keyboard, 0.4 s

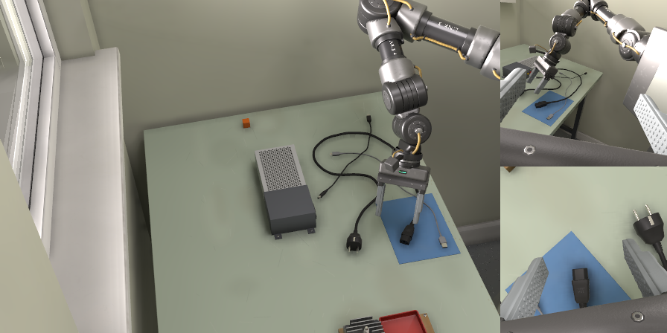R 230 1303 1236, -19 86 -48, -93 0 36, 77. L 606 1005 943, -53 7 85, 85 3 52, 110. Camera 1411, -6 67 74, 100 9 0

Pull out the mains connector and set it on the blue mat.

R> a5 r9 s3
